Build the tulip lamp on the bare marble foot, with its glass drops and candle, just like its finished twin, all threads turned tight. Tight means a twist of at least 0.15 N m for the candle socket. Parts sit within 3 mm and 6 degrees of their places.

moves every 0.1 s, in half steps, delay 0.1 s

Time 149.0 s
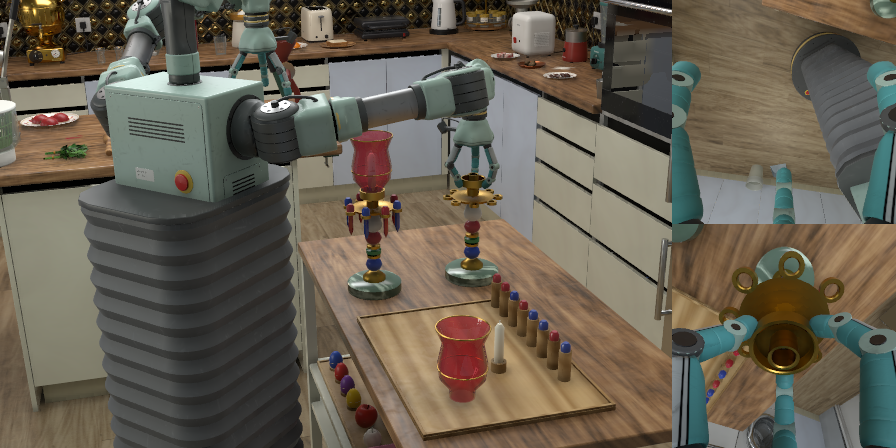C519 R573655751500600499598500520051t500466646i529516646m472517646e556588683 L449605794500600500583500444142t500582647i571459647m429459647e382562808

R498496499498634499500
R498496499500636500500m530481484
R498496499500636500500
R499496497501636498500e502522510
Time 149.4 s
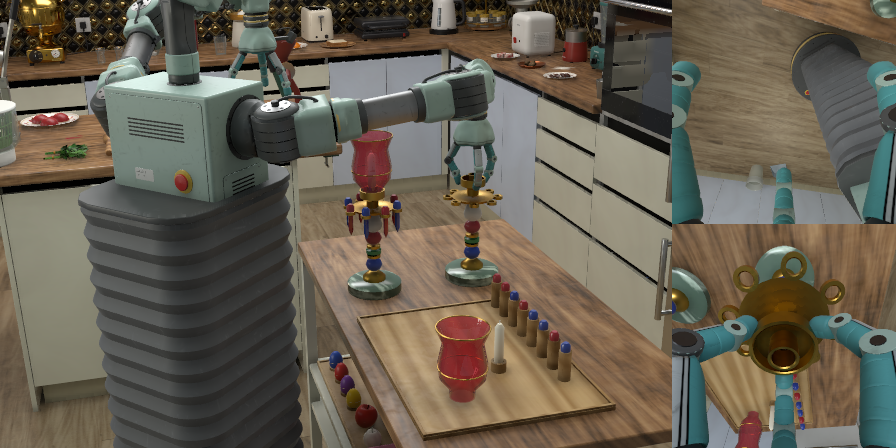C519 R573655751500600499584499446051t500466646i528516646m471517646e556590683 L449605794500600500583500444142t500582647i571459647m429459647e382562808

R499496497500636500500
R499496497500636500500
R499496497500636500500
R498496499498636499500
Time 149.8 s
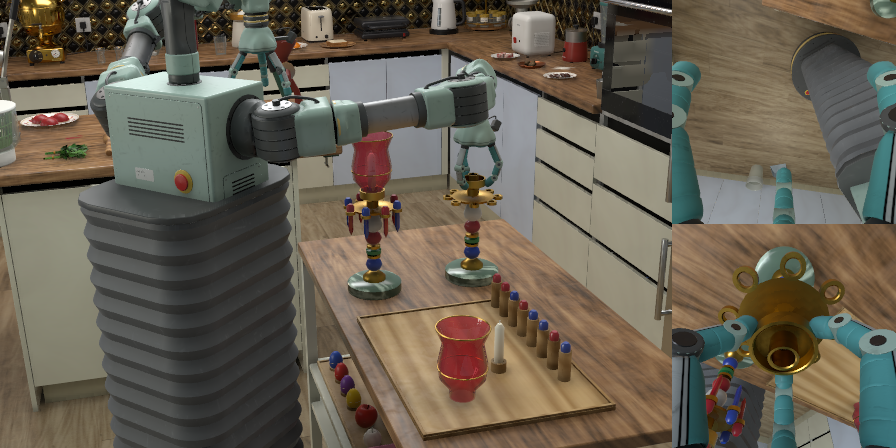C519 R573655751498600499521500402051t500466646i528517646m471517646e556593683 L449605794500600500583500444142t500582647i571459647m429459647e382562808

R498496499498636499500i471482484m531481483
R499496497498636499500
R499496497500636500500
R499496497500636500500
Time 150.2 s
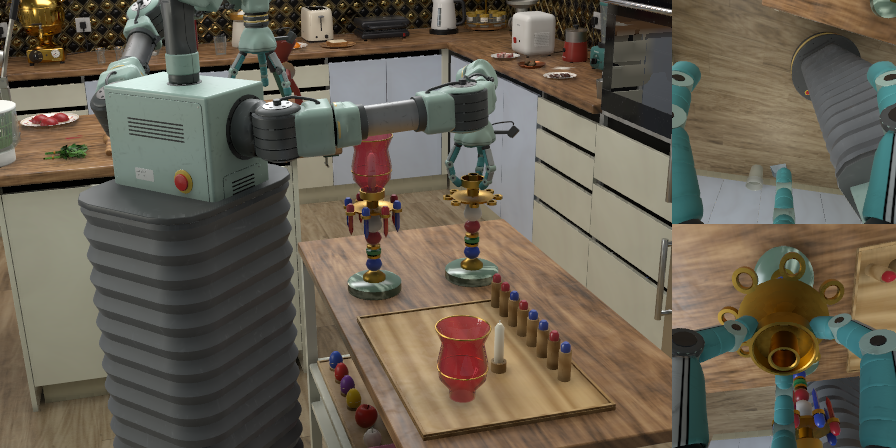C519 R573655751498600500445499417051t500467646i528517646m471517646e557595682 L449605794500600500583500444142t500582647i571459647m429459647e382562808

R499496497500636500500
R499496497498636499500
R497496496498636499500
R497496496498636499500
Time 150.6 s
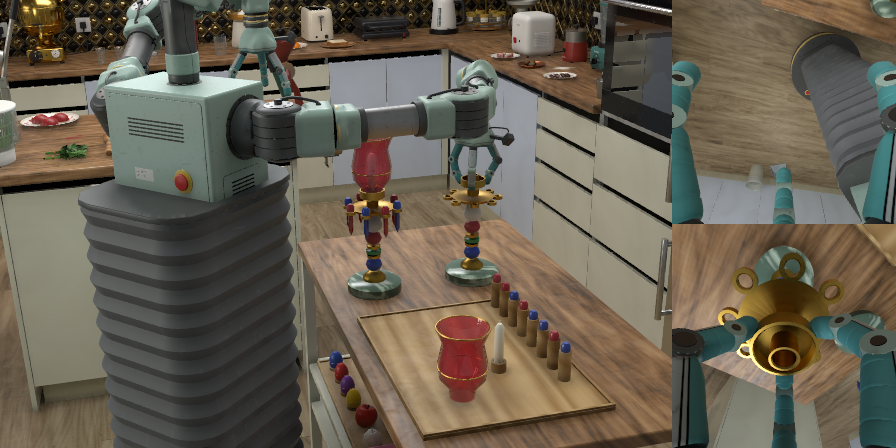C519 R574655751499600501402499481050t500467646i528517646m471517646e557598681 L449605794500600500583500444142t500582647i571459647m429459647e382562808

R496496498500636500500i470480484
R498496499500636500500
R496496498500636500500
R496496498500634500500e497526512
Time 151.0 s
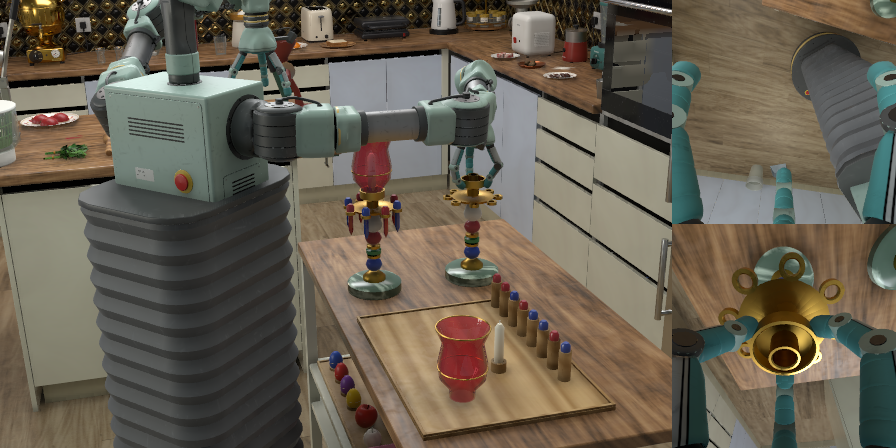C519 R573655751500600501423499564051t500467646i529516646m472518646e557602681 L449605794500600500583500444142t500582647i571459647m429459647e382562808

R496496498500636500500
R496496498500636500500
R496496498500636500500
R496496498500636500500
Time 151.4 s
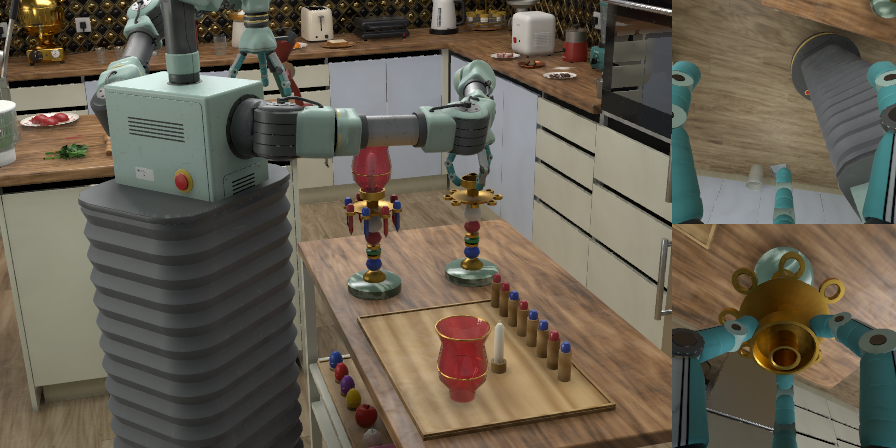C519 R573655751501600501482499598051t500467646i529516646m472518646e557606682 L449605794500600500583500444142t500582647i571459647m429459647e382562808

R498496499500628500500i469482483m529479483
R498496499500592500500
hold
hold
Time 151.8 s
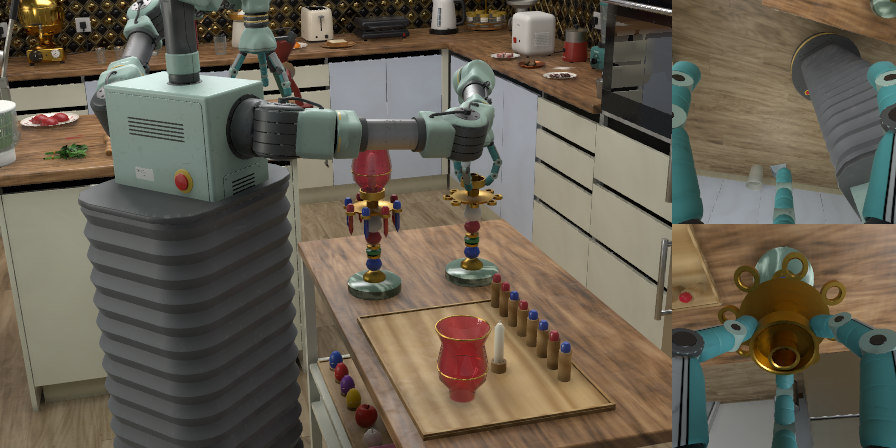C519 R573655751501600500549499587051t500467646i529516646m472517646e556609683 L449605794500600500583500444142t500582647i571459647m429459647e382562808

hold
hold
R496494498500494500500t500513496i483490494m516489494
R497494496500486500500t500501500i499500500m501500500
R497496496500466500500t500499500i501501500m499501500
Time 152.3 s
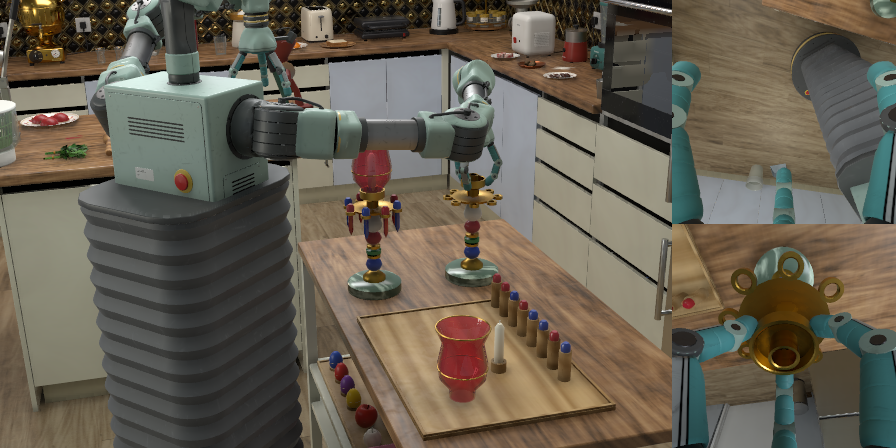C519 R573655751501600500549499587051t500466646i529516646m471517646e556609683 L449605794500600500583500444142t500582647i571459647m429459647e382562808

R497496496500444500500t500498500i502501500m498501500
R496496498500414500500t500497500i502501500m497501500
R496496498501390498500i502500500
R496496498500374500500
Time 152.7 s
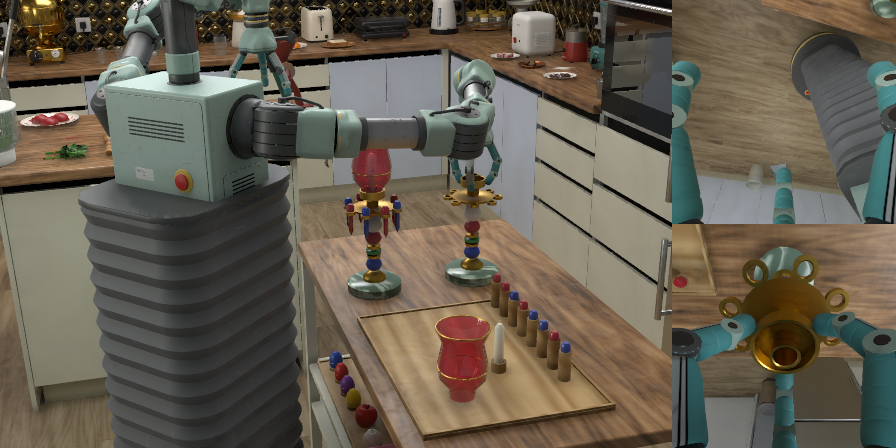C519 R573655751501600501523499597057t500463646i532519647m469519646e556608682 L449605794500600500583500444142t500582647i571459647m429459647e382562808

R496498498500368500500t500499500i502501500m498501500
R498496499500366500500t500499500
R498498499500366500500t500499500
R498496499500366500500t500499500
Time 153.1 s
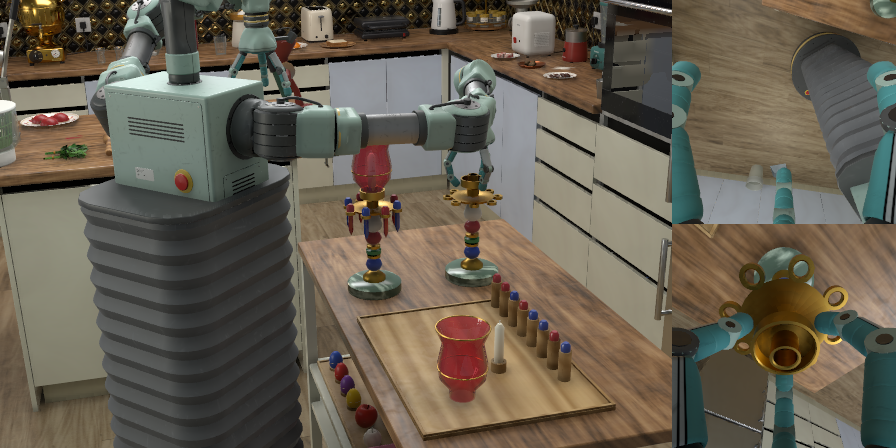C519 R573655751500600501451499587061t500462646i534519647m467520646e557604681 L449605794500600500583500444142t500582647i571459647m429459647e382562808

R496496498500366500500i500501500m499500500
R496496498500366500500
R498496499502366501500
R498498499500366500500
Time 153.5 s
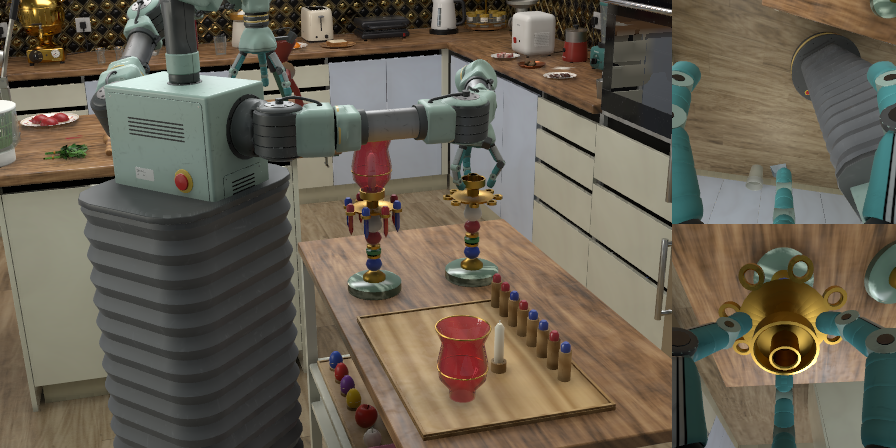C519 R574655751499600501404499527063t500461646i534520647m466520646e557600681 L449605794500600500583500444142t500582647i571459647m429459647e382562808

R497496501502366501500
R496496500501366498500
R496496500501366498500
R496496498500366500500
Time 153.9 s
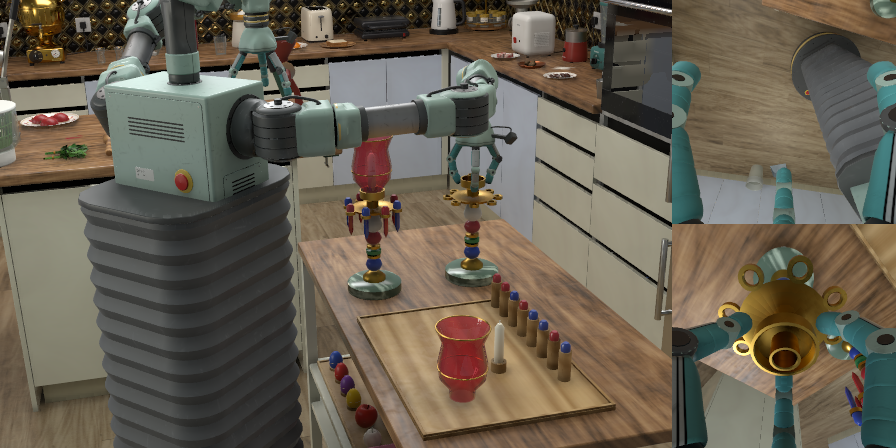C519 R574655751498600500413499451063t500461646i534520646m466520646e557597682 L449605794500600500583500444142t500582647i571459647m429459647e382562808

R496496498500364500500
R496496498500366500500
R496496500500366500500
R496498500500366500500
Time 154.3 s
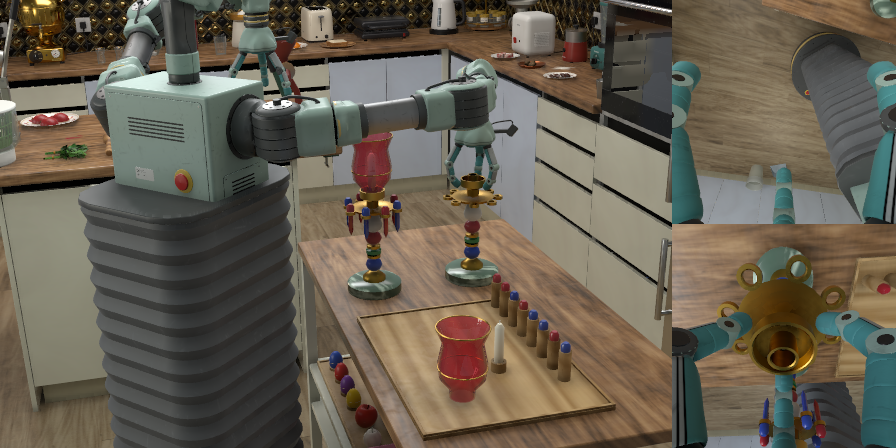C519 R574655751499600499473499404063t500461646i534520646m466520646e556594682 L449605794500600500583500444142t500582647i571459647m429459647e382562808

R496496500500366500500
R496498498500366500500
R496496498500366500500
R496496498500366500500
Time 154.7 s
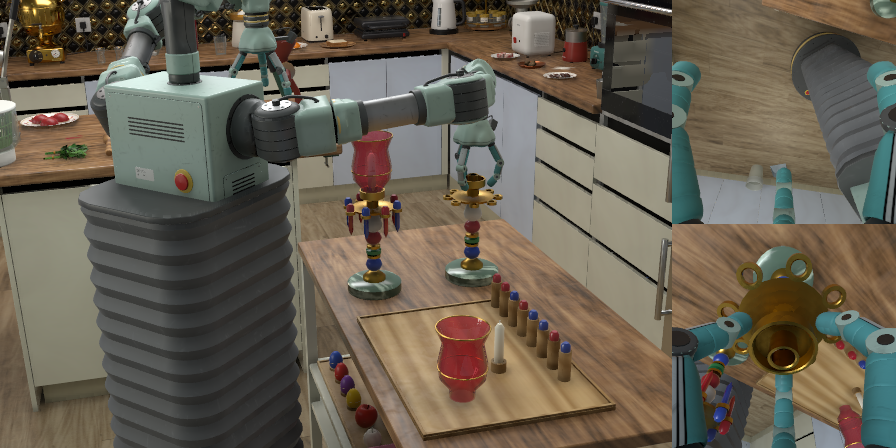C519 R574655751500600498548499412063t500461646i534520646m466520646e556591683 L449605794500600500583500444142t500582647i571459647m429459647e382562808

R496496498500366500500
R496496498500364500500
R496496498500364500500
R496498498500366500500
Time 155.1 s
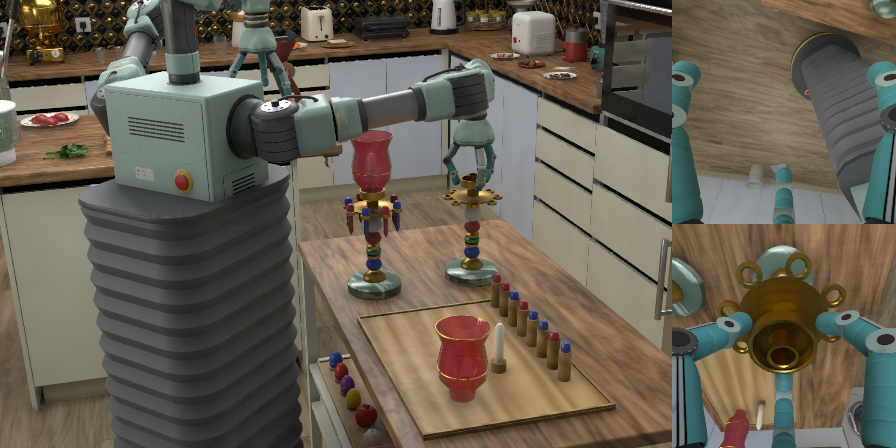C519 R574655751501600499598499482063t500461646i534520646m466520646e556588683 L449605794500600500583500444142t500582647i571459647m429459647e382562808

R496496498500374500500
R496496498500410500500
R496496498500452500500
R496498498
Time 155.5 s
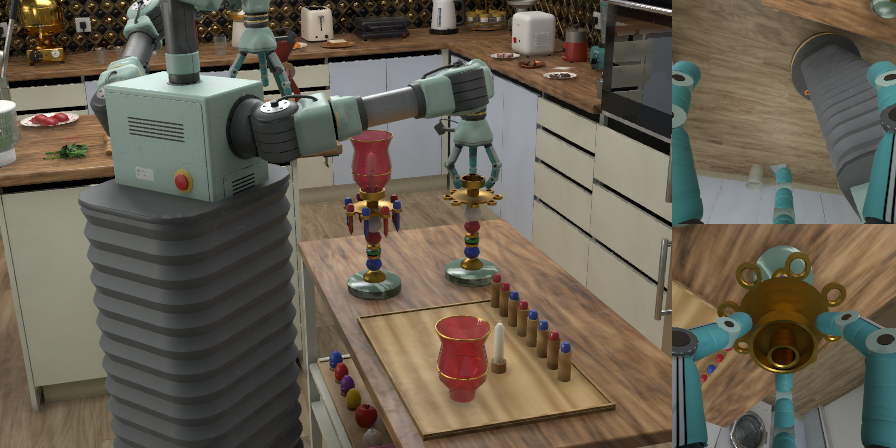C519 R573655751502600499589499546063t500461646i534520646m466520646e556587683 L449605794500600500583500444142t500582647i571459647m429459647e382562808

hold
R496498498500500500500
Rt500504500i497498500m503498500
R496496498500504500500t500511500i490494500m510494500
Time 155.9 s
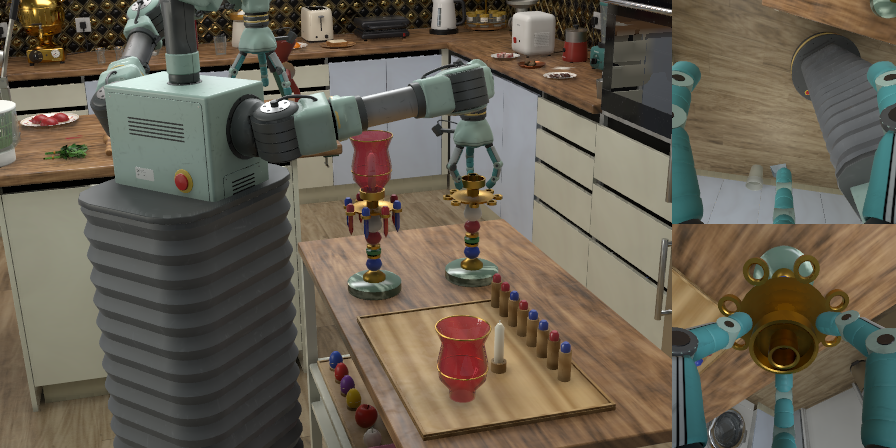C519 R573655751501600500587499549063t500461646i534520647m466520646e556587683 L449605794500600500583500444142t500582647i571459647m429459647e382562808

R496496498500510500500t500506499i492495498m508495498
R498496499500522500500t500514495i481489493m518489493
R498496499500540500500t500523490i470483484m529484485
R498496499500572500500t500526489i468482482m531482483e499516506
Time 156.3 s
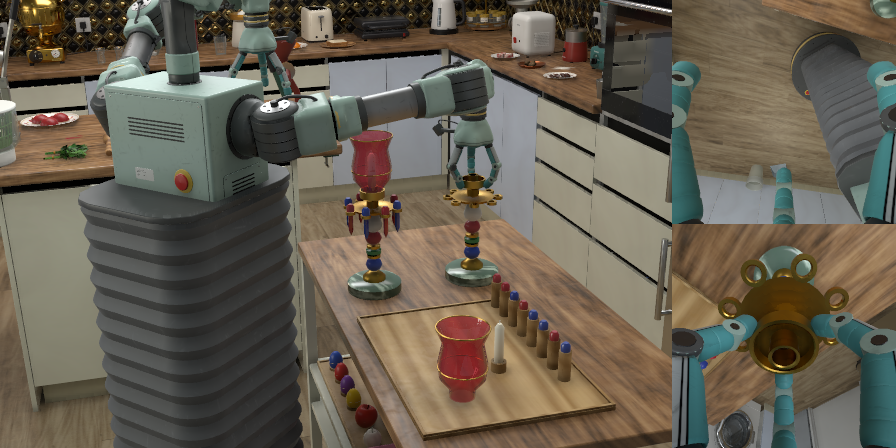C519 R573655751501600499590499543052t500466646i530517646m471516646e556587683 L449605794500600500583500444142t500582647i571459647m429459647e382562808

R498496499500604500500i469482483m530483484
R498496499500626500500
R498494499500634500500t500525490
R498496499501636498500
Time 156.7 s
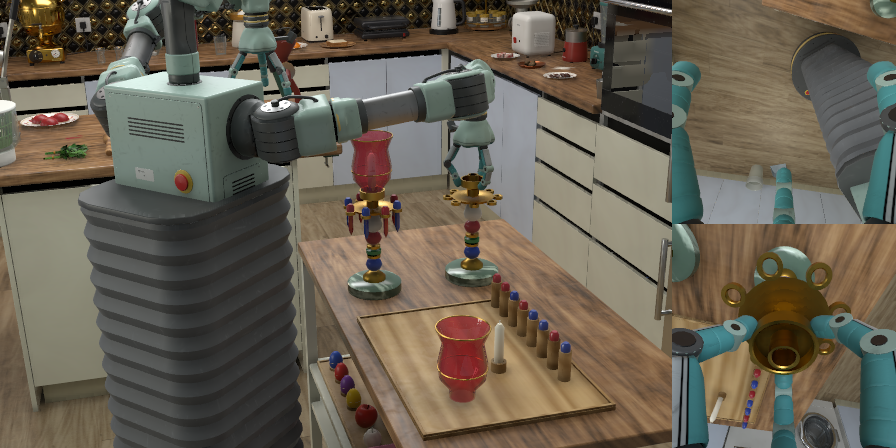C519 R573656751500600499599500485051t500466646i529517646m471516646e556589683 L449605794500600500583500444142t500582647i571459647m429459647e382562808

R498496499501636498500
R498496499498636499500
R498496499500636500500
R498494499500636500500
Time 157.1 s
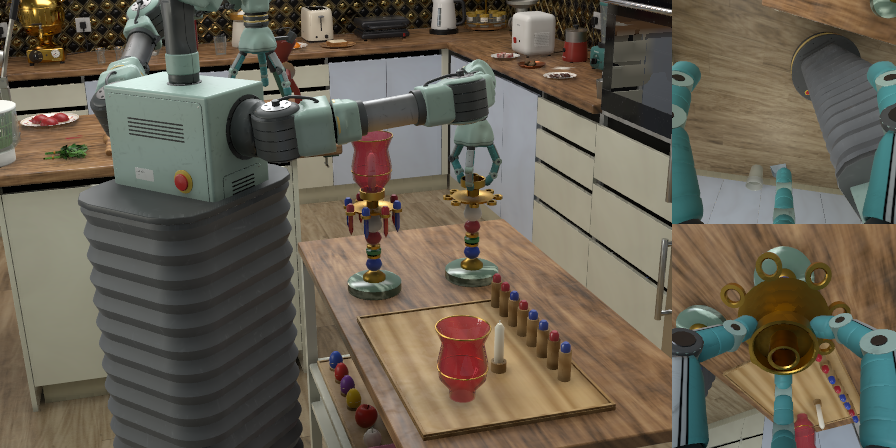C519 R573656751499600499551499414051t500467646i529517646m471516646e556592683 L449605794500600500583500444142t500582647i571459647m429459647e382562808

R499494497501636498500
R499496497498636499500
R499496497498636499500i470481484
R499496497500636500500
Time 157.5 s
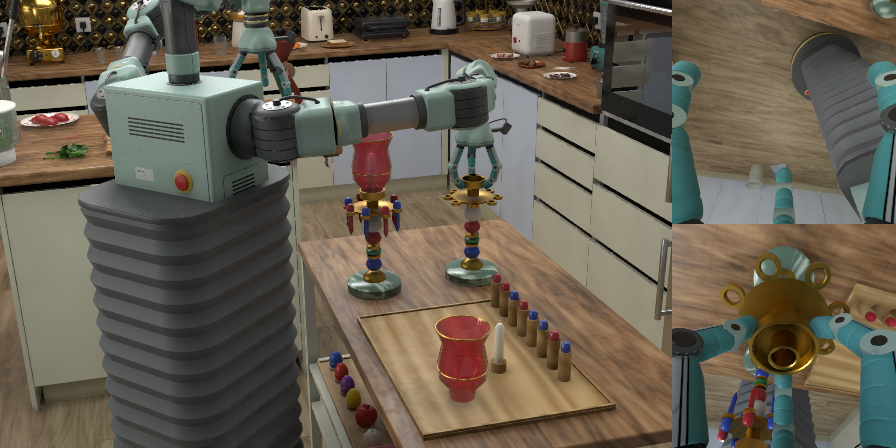C519 R573656751499600499484499401051t500467646i529517646m471516646e556594682 L449605794500600500583500444142t500582647i571459647m429459647e382562808

R499496497500636500500
R499496497500636500500
R499496497500636500500
R499496497498636499500
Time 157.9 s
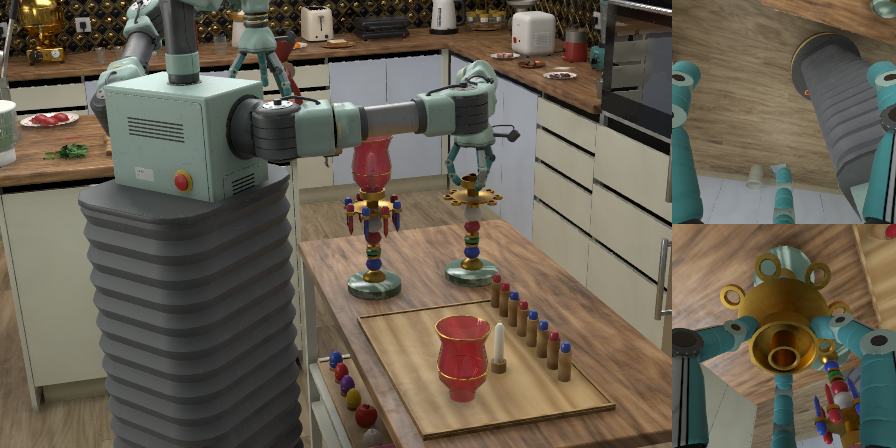C519 R573656751498600501418499442051t500467646i529517646m471516646e557597682 L449605794500600500583500444142t500582647i571459647m429459647e382562808

R499496497500636500500i470480484
R499494497500638500500
R497494496500638500500
R497496496500636500500
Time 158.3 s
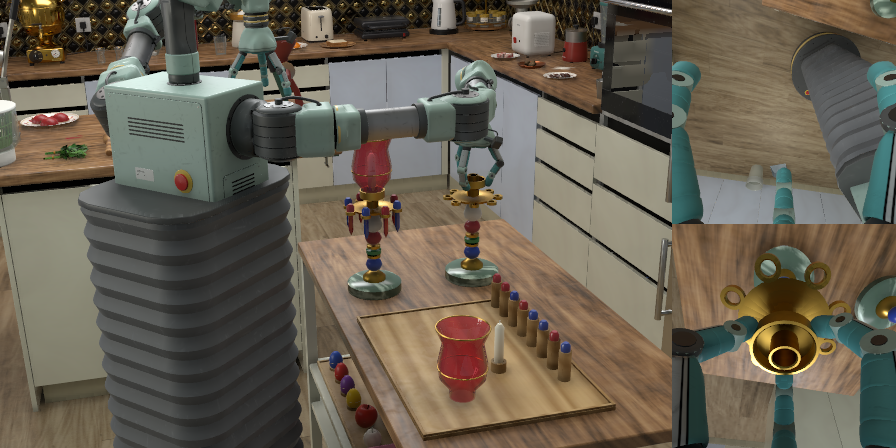C519 R573656751499600501402499518051t500467645i529517646m472517646e557600681 L449605794500600500583500444142t500582647i571459647m429459647e382562808

R497496496500636500500
R497496496500636500500e497530512
R497496496500636500500
R497496496500636500500
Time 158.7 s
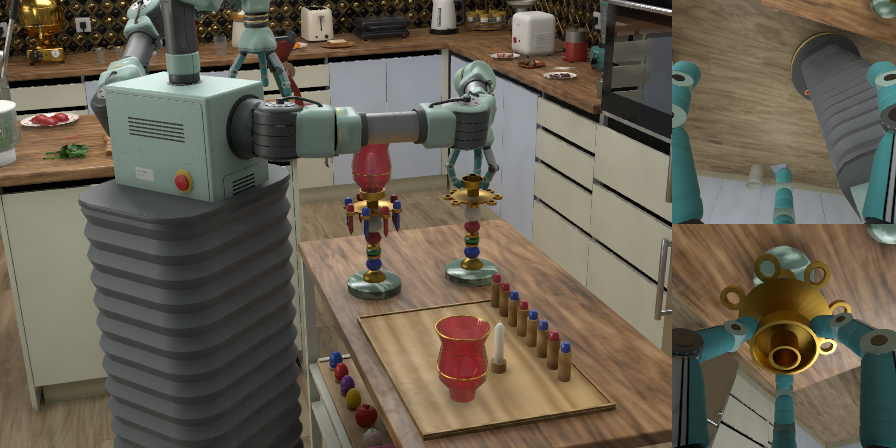C519 R573656751500600501444499583051t500467645i529517646m472517646e557603681 L449605794500600500583500444142t500582647i571459647m429459647e382562808

R496496498500636500500
R496496498500636500500
R496496498500630500500
R496496498500592500500
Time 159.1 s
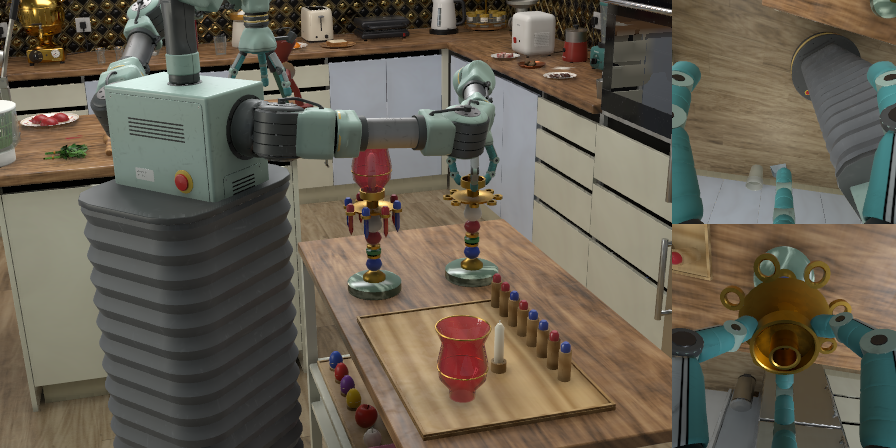C519 R574656751501600501520499598051t500467645i530517646m472517646e556608682 L449605794500600500583500444142t500582647i571459647m429459647e382562808

R496494498500550500500
hold
hold
hold
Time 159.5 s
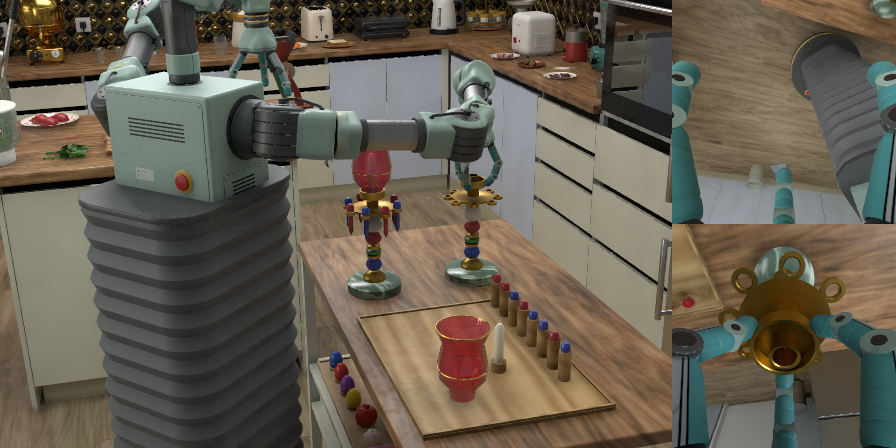C519 R573656751501600500549499587051t500467646i530517646m472517646e556609683 L449605794500600500583500444142t500582647i571459647m429459647e382562808

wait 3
R496492498i469480483m528482484
hold
hold
R496492498500494500500t500513496i483489494m515490494
R496492498501486498500t500501500i499500500m501500500
R496492498501466498500t500499500i501501500m499501500
R496494498501444498500t500498500i502501500m498501500
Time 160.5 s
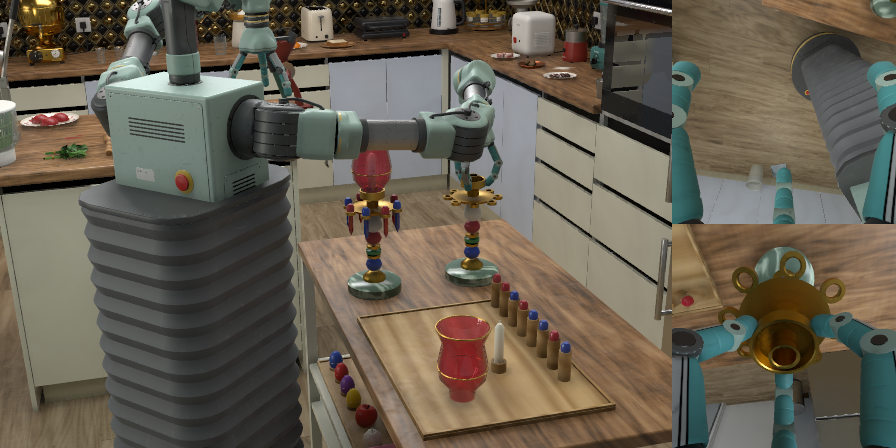C519 R574656751501600500546499589052t500466646i530517646m471517646e556609683 L449605794500600500583500444142t500582647i571459647m429459647e382562808

R496496498500414500500t500497500i502501500m498502500
R496498498500390500500
R496498498500374500500t500499500
R496498498500368500500i501500500m498501500
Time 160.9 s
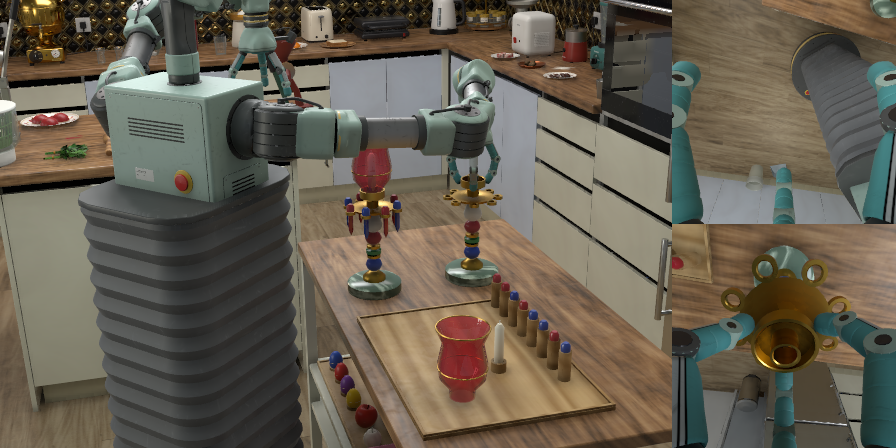C519 R573655751501600501496499600059t500462646i533519647m469519646e557606682 L449605794500600500583500444142t500582647i571459647m429459647e382562808

R496496498500366500500t500499500i501501500
R498496499500366500500i501501500m498501500
R498496499500366500500t500498500i501501500
R498496499500366500500m499500501
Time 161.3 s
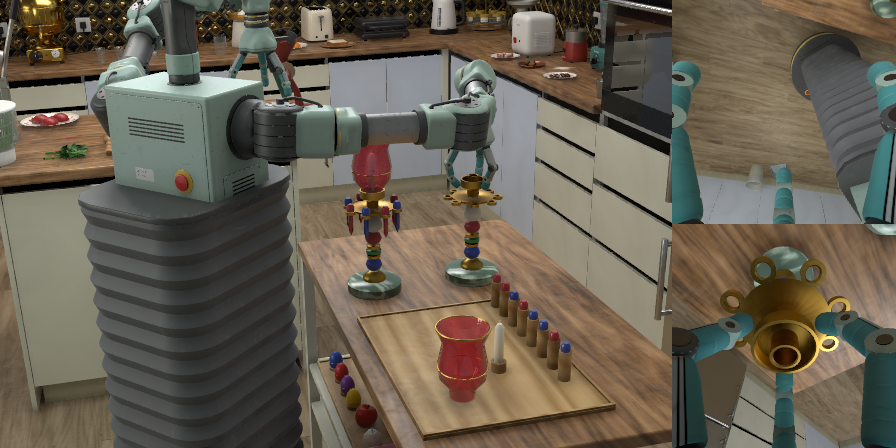C519 R574655751500600502427499568061t500461646i534520647m467520646e557602681 L449605794500600500583500444142t500582647i571459647m429459647e382562808

R496496498500366500500
R498496499500366500500m499500500
R496498498500366500500
R498496499501366498500
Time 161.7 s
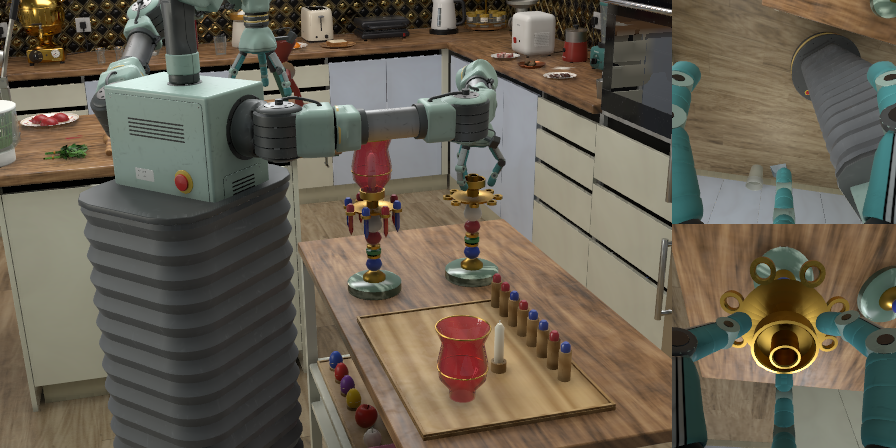C519 R574655751499600501400499507063t500460646i534520647m466520647e557599681 L449605794500600500583500444142t500582647i571459647m429459647e382562808

R496496498501366498500
R496496500501366498500
R496498500500366500500
R496496500500366500500
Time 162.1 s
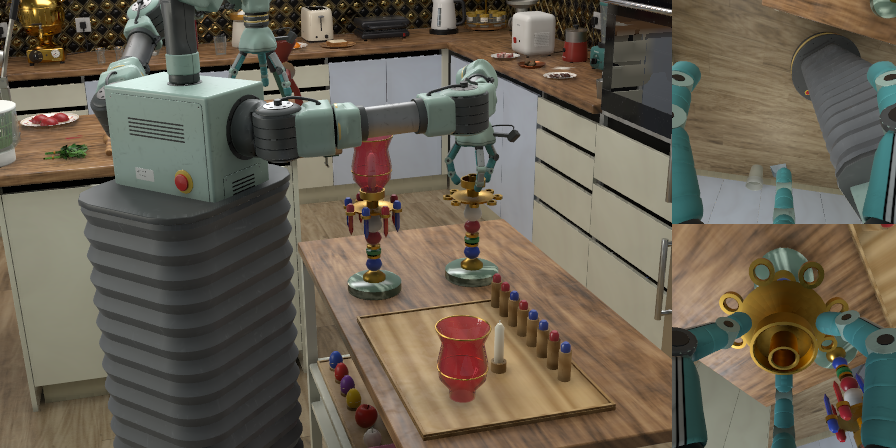C519 R574655751499600500424499435063t500460646i534520647m466520646e557596682 L449605794500600500583500444142t500582647i571459647m429459647e382562808

R496496498500366500500
R496496498500366500500
R496498498500366500500
R496496500500366500500
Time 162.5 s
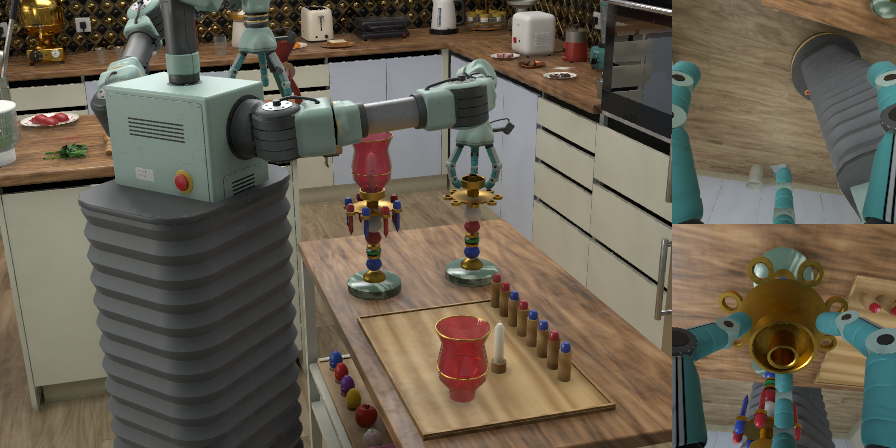C519 R574655751499600499493499400063t500460646i534520647m465520646e556593682 L449605794500600500583500444142t500582647i571459647m429459647e382562808

R496496500500366500500
R496496500500366500500
R496496498500366500500
R496498498500366500500
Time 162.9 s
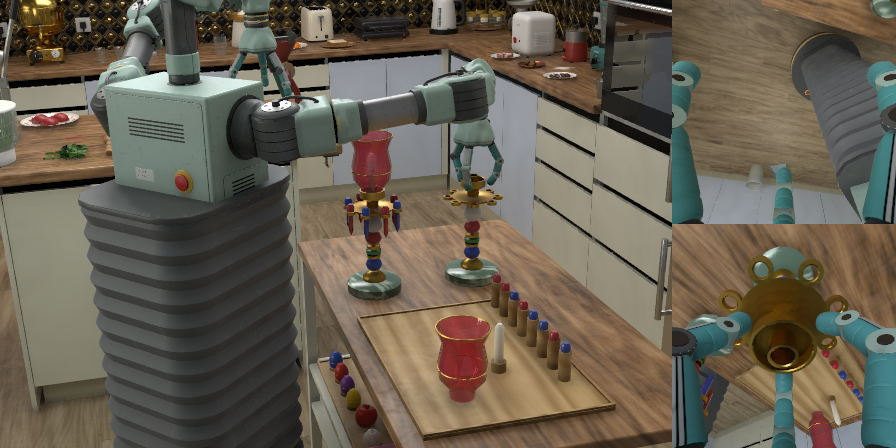C519 R573655751500600498572499431063t500460646i534520647m465520646e556590683 L449605794500600500583500444142t500582647i571459647m429459647e382562808

R496496498500366500500
R496496498500366500500
R497496496500366500500
R496496498500374500500
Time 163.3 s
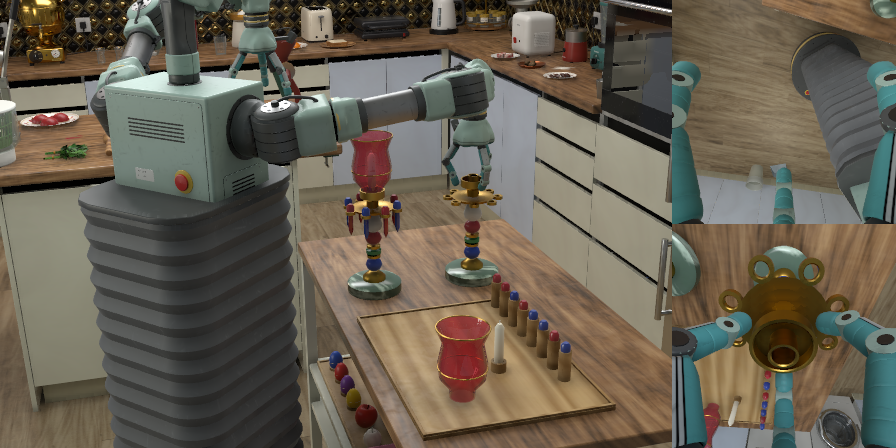C519 R573655751501600499600499502063t500460646i534520647m465520646e556588683 L449605794500600500583500444142t500582647i571459647m429459647e382562808

R496498498500410500500
R496498498500452500500
hold
hold
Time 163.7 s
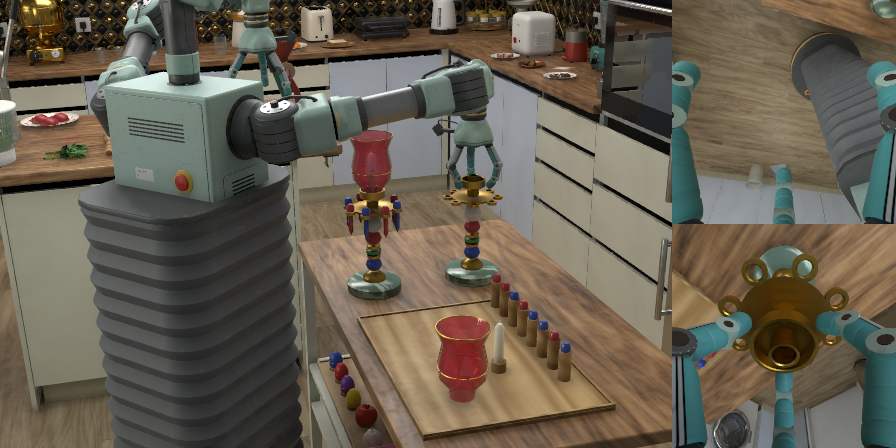C519 R573655751501600499588499548063t500460646i534520647m465520646e556587683 L449605794500600500583500444142t500582647i571459647m429459647e382562808

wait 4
R496498498
hold
hold
R498498499500504500500t500507500i493496500m507496500
R498498499500510500500t500511500i490494500m510494500
R498498499500522500500t500505500i497498500m504498500
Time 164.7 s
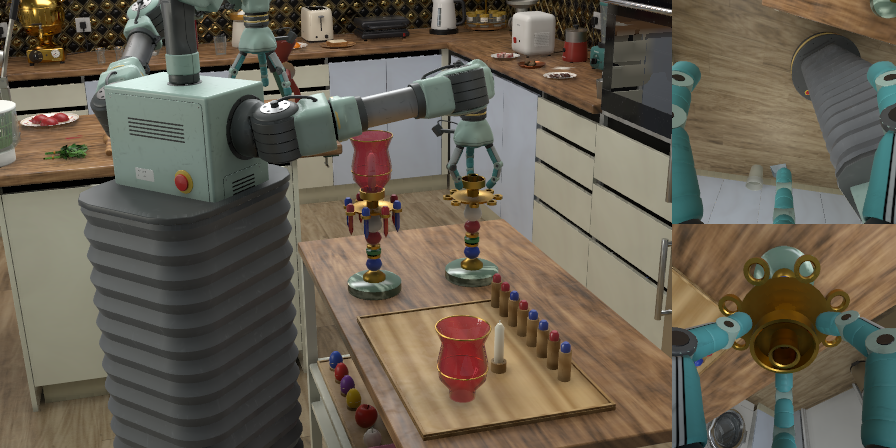C519 R573655751501600499587499549061t500462646i533519647m467519646e556587683 L449605794500600500583500444142t500582647i571459647m429459647e382562808

R496496498500538500500t500505498i491494496m508496497
R498498499500572500500t500516494i478487490m520488491
R498498499500604500500t500526489i467481482m531482483
R498496499500626500500
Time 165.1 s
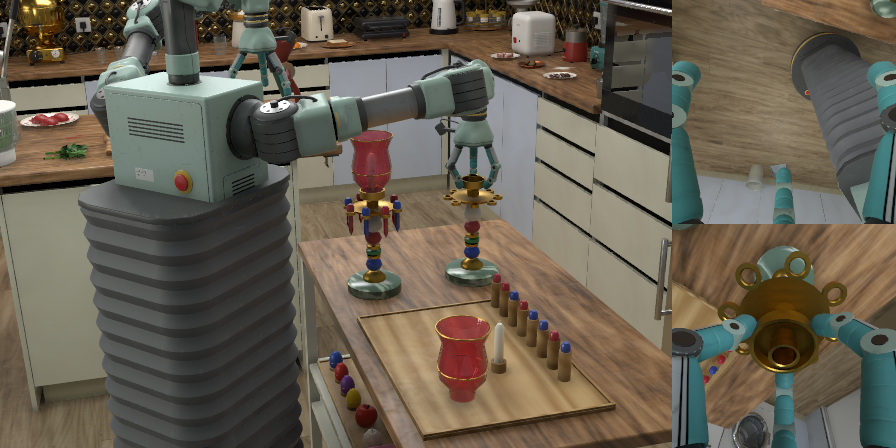C519 R574656751501600499595499530052t500466646i530517646m471517646e556587683 L449605794500600500583500444142t500582647i571459647m429459647e382562808

R498496499501634498500
R498496499501636498500
R498496499500636500500
R498496499500636500500e501522512
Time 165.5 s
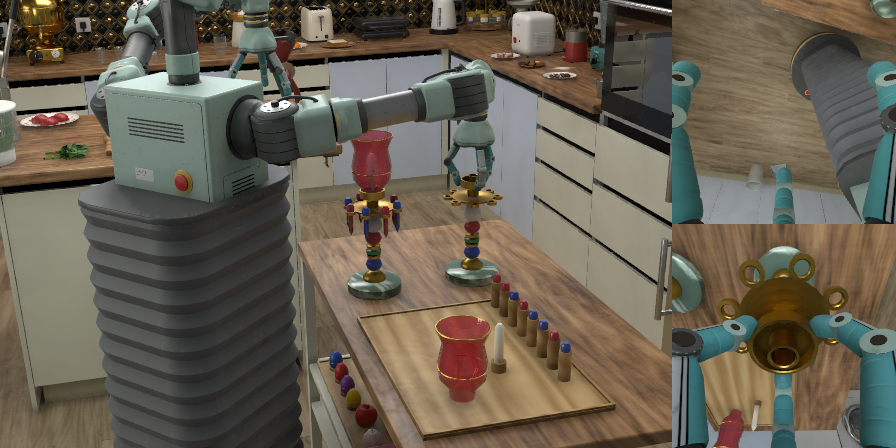C519 R573656751500600499590500457051t500466646i529517646m471516646e556589683 L449605794500600500583500444142t500582647i571459647m429459647e382562808

R498496499498636499500
R498496499498636499500
R499496497498636499500
R499496497500638500500
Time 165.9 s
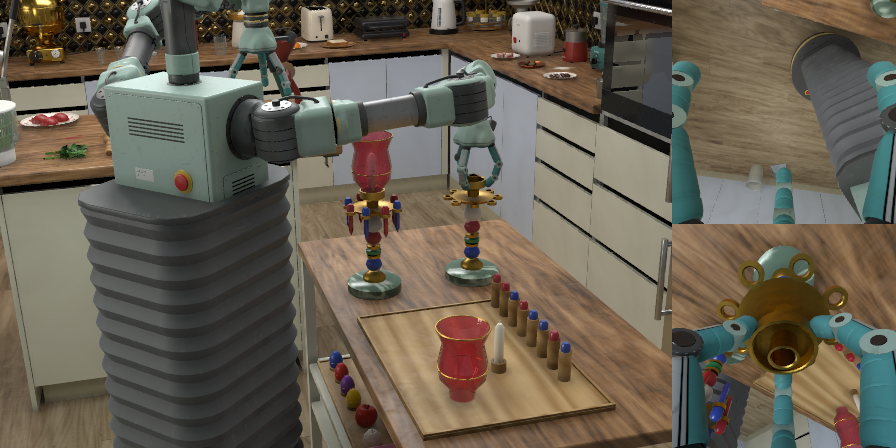C519 R573656751499600499533499406051t500467645i529517646m471516646e556593683 L449605794500600500583500444142t500582647i571459647m429459647e382562808

R501496498501638498500
R499496497501636498500
R499496497500636500500
R499496497500636500500
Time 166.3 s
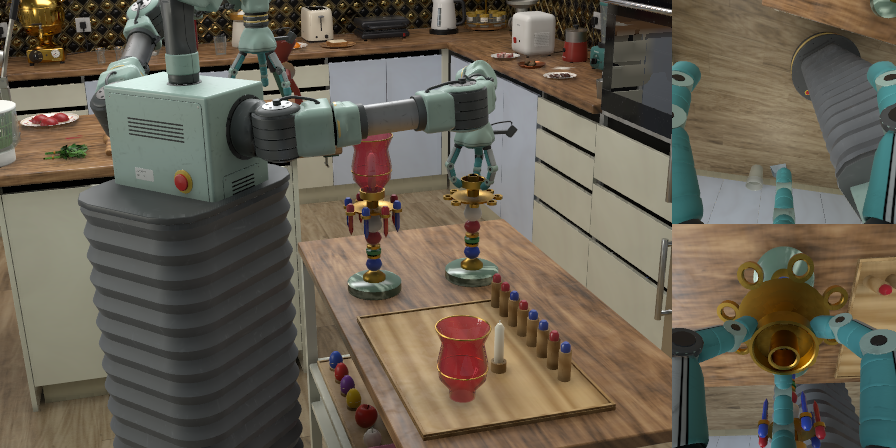C519 R573656751499600500455499410051t500467645i529517646m471516646e557595682 L449605794500600500583500444142t500582647i571459647m429459647e382562808

R499496497500638500500
R499496497500636500500
R499496497500636500500
R499496497500636500500
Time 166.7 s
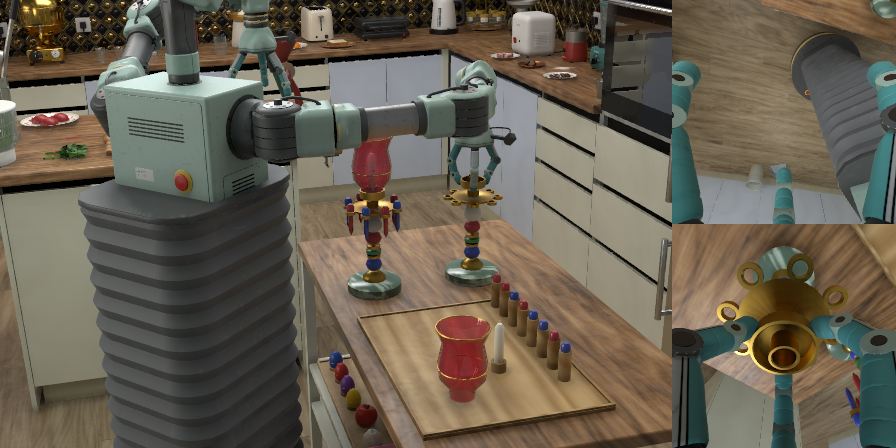C519 R573656751499600501405499469051t500467645i529517646m471516646e557598681 L449605794500600500583500444142t500582647i571459647m429459647e382562808

R499496497500638500500
R499496497500638500500
R497496496500636500500
R497496496500636500500
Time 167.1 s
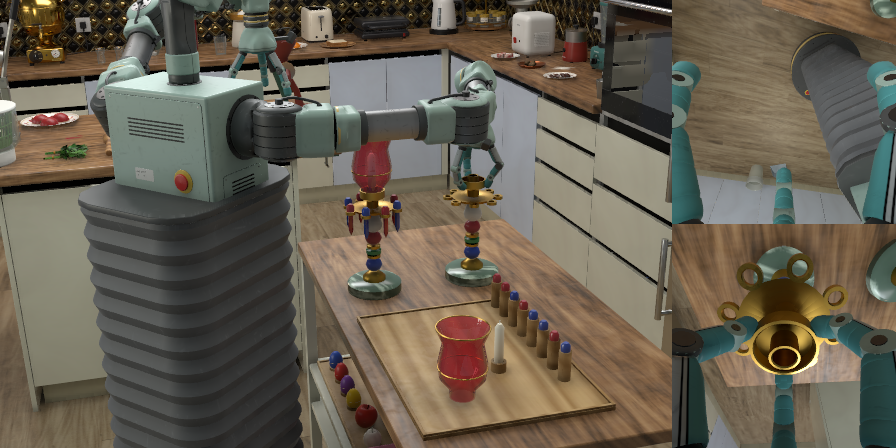C519 R573656751500600502417499555051t500467645i529517646m471516646e557602681 L449605794500600500583500444142t500582647i571459647m429459647e382562808

R497496496500636500500
R497496496500636500500t500523491m531484484
R497496496500636500500e495530515
R496496498500636500500
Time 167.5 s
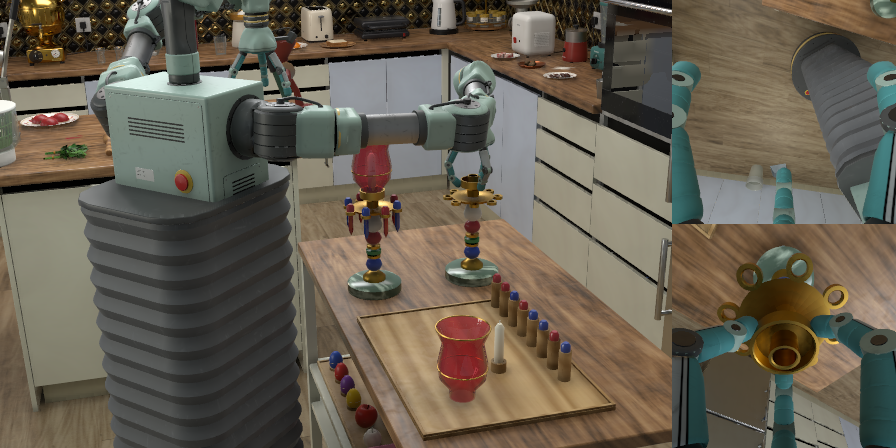C519 R573656751501600501471499596051t500467645i529517646m472517646e557605681 L449605794500600500583500444142t500582647i571459647m429459647e382562808

R496496498500630500500
R496496498500592500500
R496496498500550500500
hold
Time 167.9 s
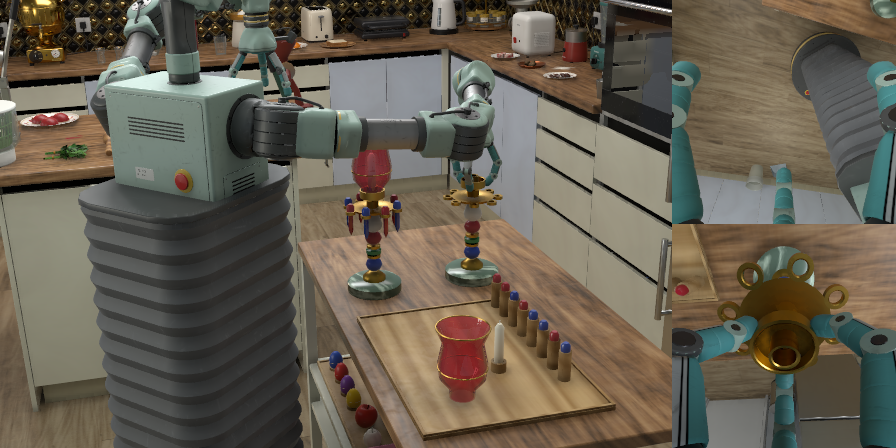C519 R573656751501600500543499590051t500467645i530517646m472517646e556609683 L449605794500600500583500444142t500582647i571459647m429459647e382562808

hold
hold
R496496498500494500500t500518494i475486489m523487490
R497494496500484500500t500506499i491495498m508495498
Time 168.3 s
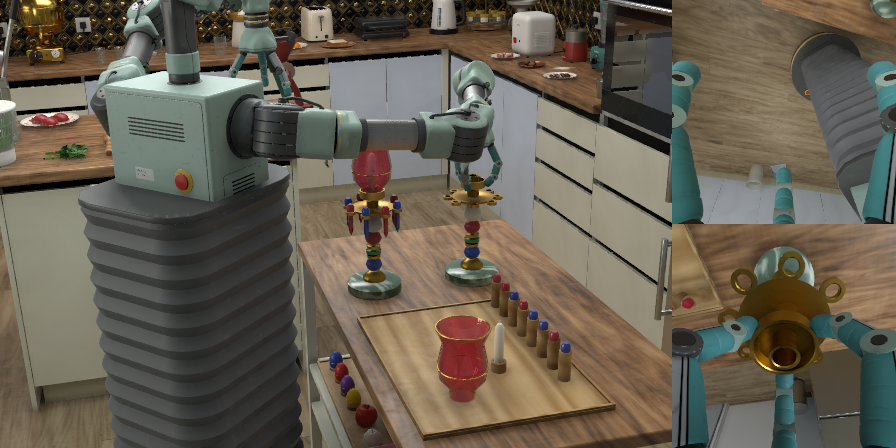C519 R573656751501600500549499587051t500467645i530517646m472517646e556609683 L449605794500600500583500444142t500582647i571459647m429459647e382562808

R497496496500466500500t500499500i501500500m500501500
R497496496500444500500t500498500i502501500m499501500
R496496498500414500500t500497500i502501500m498501500
R496496498500390500500i502500500m498501500
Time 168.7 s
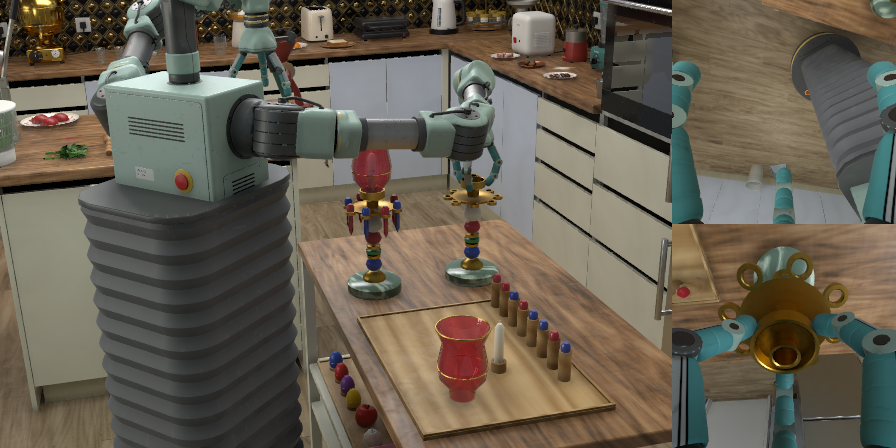C519 R573656751501600500535499594055t500465646i532518646m470518646e556609682 L449605794500600500583500444142t500582647i571459647m429459647e382562808

R498496499500374500500
R498498499500368500500
R498496499500366500500
R496496498500366500500i500501500m499501500
